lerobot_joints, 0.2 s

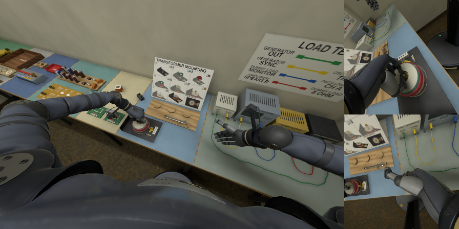R joints 53 75 -82 139 58 -51 125, 341 -150 228, -14 80 -58, 60 -40 -70, 30, tips 86 61 87, 21 106 124, 4 107 125, -13 107 121, -29 103 103. L joints 56 58 -91 82 119 -52 -93, 442 282 68, -1 0 -100, 10 99 0, 2, tips 18 -34 106, 19 -57 108, 7 -45 62, -10 -43 56, -22 -42 51. Torso joints 856. Base. Head 10 58. Camera 118 11 734, 53 9 -84, 17 -99 0
{"right_j1.pos": 52.6, "right_j2.pos": 75.0, "right_j3.pos": -81.7, "right_j4.pos": 138.7, "right_j5.pos": 58.2, "right_j6.pos": -51.4, "right_j7.pos": 125.0, "right_grip.pos": 32, "right_thumb_x.pos": 85.6, "right_thumb_y.pos": 61.2, "right_thumb_z.pos": 87.4, "right_index_x.pos": 20.8, "right_index_y.pos": 106.3, "right_index_z.pos": 124.0, "right_middle_x.pos": 3.7, "right_middle_y.pos": 106.5, "right_middle_z.pos": 124.9, "right_ring_x.pos": -12.8, "right_ring_y.pos": 106.6, "right_ring_z.pos": 121.4, "right_little_x.pos": -29.0, "right_little_y.pos": 103.0, "right_little_z.pos": 102.8, "left_j1.pos": 56.4, "left_j2.pos": 57.6, "left_j3.pos": -91.2, "left_j4.pos": 81.8, "left_j5.pos": 119.2, "left_j6.pos": -52.3, "left_j7.pos": -93.2, "left_grip.pos": 2, "left_thumb_x.pos": 18.0, "left_thumb_y.pos": -33.7, "left_thumb_z.pos": 106.4, "left_index_x.pos": 19.1, "left_index_y.pos": -57.1, "left_index_z.pos": 108.5, "left_middle_x.pos": 6.5, "left_middle_y.pos": -44.8, "left_middle_z.pos": 62.3, "left_ring_x.pos": -10.4, "left_ring_y.pos": -43.2, "left_ring_z.pos": 55.6, "left_little_x.pos": -22.0, "left_little_y.pos": -42.0, "left_little_z.pos": 51.0, "t1.pos": 856.3, "forward.pos": 0.0, "left.pos": 0.0, "turn_left.pos": 0.0, "pan.pos": 9.7, "tilt.pos": 57.5}

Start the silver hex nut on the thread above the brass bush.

{"right_j1.pos": 52.7, "right_j2.pos": 75.0, "right_j3.pos": -81.7, "right_j4.pos": 138.6, "right_j5.pos": 58.4, "right_j6.pos": -51.4, "right_j7.pos": 124.9, "right_grip.pos": 31, "right_thumb_x.pos": 85.5, "right_thumb_y.pos": 61.2, "right_thumb_z.pos": 87.5, "right_index_x.pos": 21.1, "right_index_y.pos": 105.6, "right_index_z.pos": 124.2, "right_middle_x.pos": 3.7, "right_middle_y.pos": 106.5, "right_middle_z.pos": 124.8, "right_ring_x.pos": -12.9, "right_ring_y.pos": 106.7, "right_ring_z.pos": 121.3, "right_little_x.pos": -28.2, "right_little_y.pos": 104.3, "right_little_z.pos": 102.2, "left_j1.pos": 59.7, "left_j2.pos": 50.0, "left_j3.pos": -92.5, "left_j4.pos": 73.1, "left_j5.pos": 117.3, "left_j6.pos": -69.6, "left_j7.pos": -111.8, "left_grip.pos": 0, "left_thumb_x.pos": 17.7, "left_thumb_y.pos": -40.5, "left_thumb_z.pos": 102.6, "left_index_x.pos": 20.4, "left_index_y.pos": -48.1, "left_index_z.pos": 103.4, "left_middle_x.pos": 6.5, "left_middle_y.pos": -44.8, "left_middle_z.pos": 62.2, "left_ring_x.pos": -10.2, "left_ring_y.pos": -42.7, "left_ring_z.pos": 55.7, "left_little_x.pos": -21.4, "left_little_y.pos": -41.1, "left_little_z.pos": 51.7, "t1.pos": 856.1, "forward.pos": 0.0, "left.pos": 0.0, "turn_left.pos": 0.0, "pan.pos": 9.6, "tilt.pos": 57.4}
